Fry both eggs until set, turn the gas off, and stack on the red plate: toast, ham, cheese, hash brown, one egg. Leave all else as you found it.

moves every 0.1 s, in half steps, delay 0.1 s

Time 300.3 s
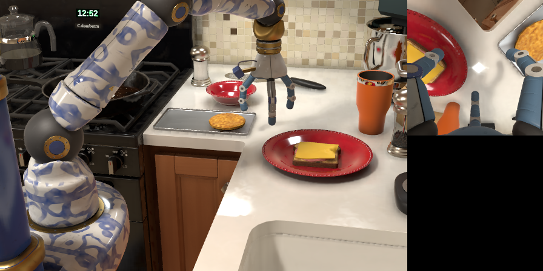C524 R534634591501600500494500600115t500434647i557533647m443533647e480555532

R448498548500466502500
R448498548500466500500
R448498548500464500500
R448498548500464500500
R450500546500466500500
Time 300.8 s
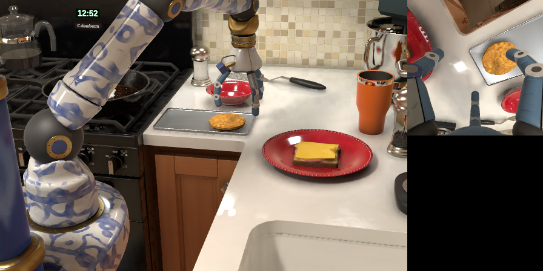C524 R520634604500600500461500592115t500434647i557533647m443533647e476553537

R451500543500468500500
R461498535500474502500
R473498523500482502500
R486500512500490500500
hold
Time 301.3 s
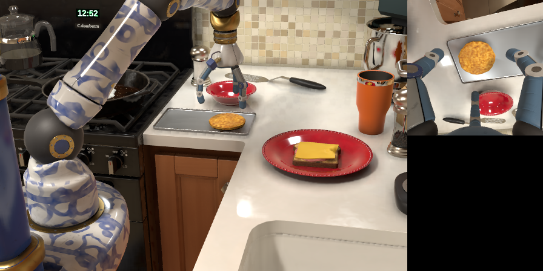C524 R509634613500600500441500580115t500434647i557533647m443533647e474554542

hold
hold
R503516505
R504534509e516518506
R504544509
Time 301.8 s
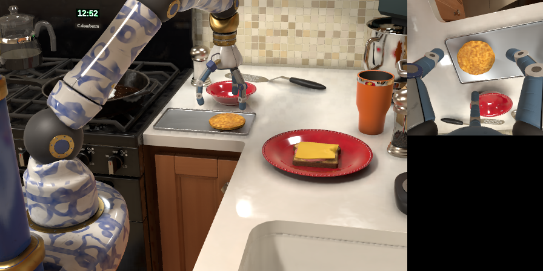C524 R510636614500600500440500580115t500434647i557533647m443533647e474555543

R504548507
R503546503
R502544501
R500538500
R498532500
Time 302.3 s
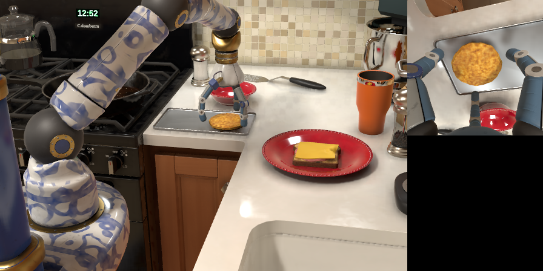C524 R510650616500600500440500580115t500434647i557533647m443533647e479561545

R500518500
hold
hold
Rt500505500i498498500m502499500
Rt500507500i496497500m504497500
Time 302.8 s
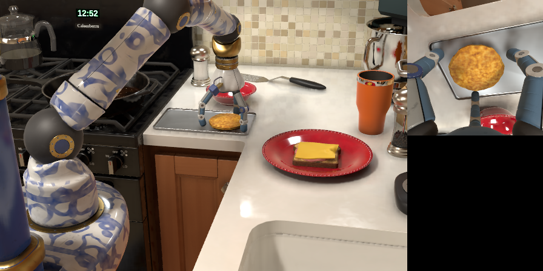C524 R510651616500600500440499580116t500434647i557533647m443533647e479561545

Rt500506500
Rt500502500i495497500m505497500
Rt500501500i494497500m505497500
Rm505497500
Rt500502500i494497501m506497501
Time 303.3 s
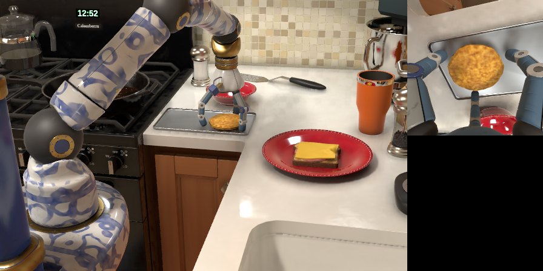C524 R510651616500600500440500580108t500440647i555532646m446531646e479561546

Ri493496501m506497501
Rt500502500
Rt500502500m505497500
Rt500502500i494497501m505497500
Rt500502500m505497500
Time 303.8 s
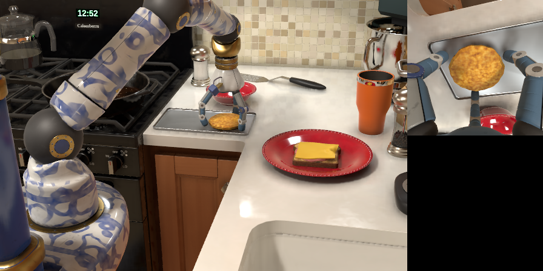C524 R510651616500600501440499580102t500442647i552530646m449529646e479561545

Rt500502500i494497501m505497501
Rt500502500m506497501
Rt500503500
hold
Rt500502500i495497500
